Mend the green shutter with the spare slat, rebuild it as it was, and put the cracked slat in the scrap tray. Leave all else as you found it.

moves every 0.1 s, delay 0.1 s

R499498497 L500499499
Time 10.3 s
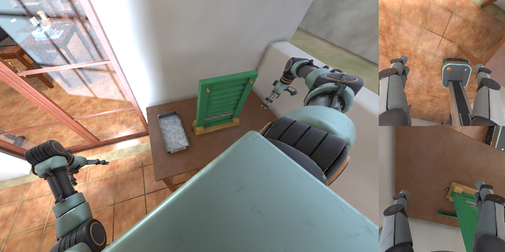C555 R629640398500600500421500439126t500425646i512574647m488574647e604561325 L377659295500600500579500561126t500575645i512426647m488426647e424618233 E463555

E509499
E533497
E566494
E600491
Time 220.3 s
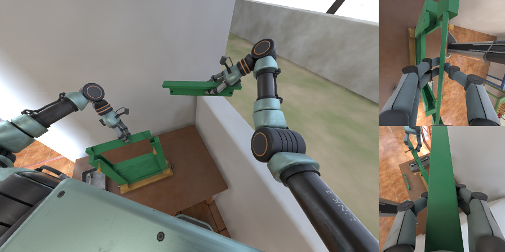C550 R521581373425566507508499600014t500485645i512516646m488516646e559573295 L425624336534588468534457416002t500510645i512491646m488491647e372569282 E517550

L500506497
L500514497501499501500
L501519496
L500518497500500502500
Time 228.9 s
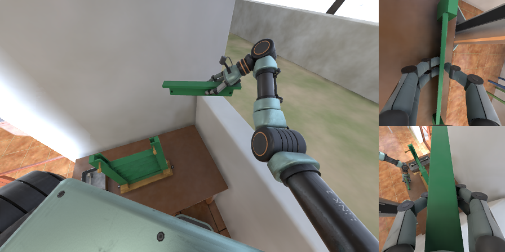C550 R521581374425566507508499600014t500485645i512516646m488516646e559573296 L413740263535588469534457416005t500512646i512490647m488489647e405620242 E517550

Lt500477488i500518491m500517492
L501498499t500479488
L501490499
L501480499i500518492
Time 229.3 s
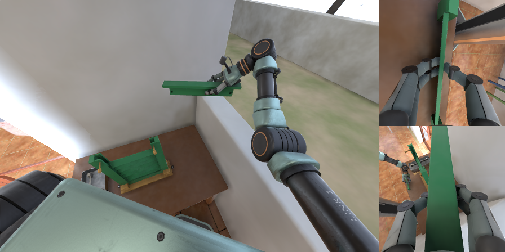C550 R521581374425566507508499600014t500485645i512516646m488516646e559573296 L413739263535588469534457416002t500510645i512491647m488490646e405619242 E517550

L505469501500500501500t500480489m500517492
L512460505
L520455510499500501500
L525454513499501501500
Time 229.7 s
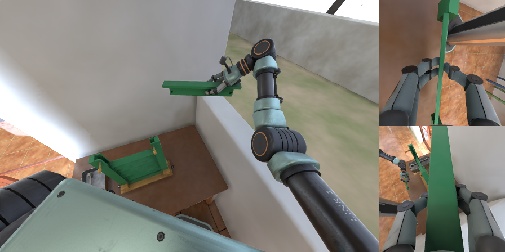C550 R521581374425566507508499600014t500485645i512516646m488516646e559573296 L416726264533589468534457416002t500510645i512491647m488490646e398613234 E517550

L527454515
L526454515499501501500
L524453517499501501500
L521453518499501500500
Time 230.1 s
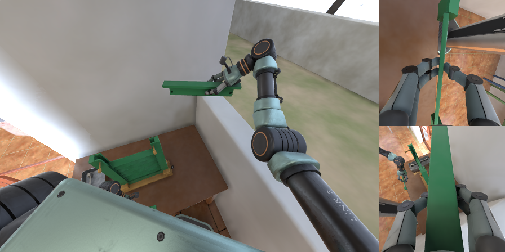C550 R521581374425566507508499600014t500485645i512516646m488516646e559572296 L427707271531589467534457416002t500510645i512491647m488490646e390605231 E517550

L519453520498501500500
L518452522498501500500
L516452524498501500500
L514452524498501500500
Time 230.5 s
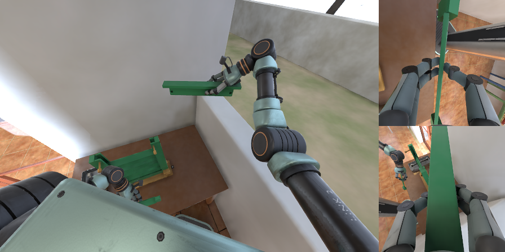C550 R521581374425566507508499600014t500485645i512516646m488516646e559573296 L434687280530589465533456417002t500510645i512491647m488490646e382599238 E517550

L512453524498501500500
L511452526498501500500
L509452526497500500500
L508452526498500500500
